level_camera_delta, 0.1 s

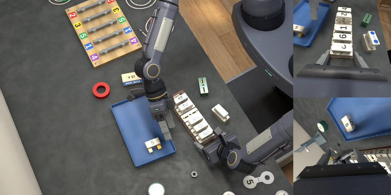R 25 1478 637, 29 72 -63, 16 61 78, 74. L 156 1557 636, -37 70 61, 85 0 52, 75. Camera 1575, -3 89 46, 100 3 0

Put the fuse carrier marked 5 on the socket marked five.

R476506498510532472500 L500500500500500500490
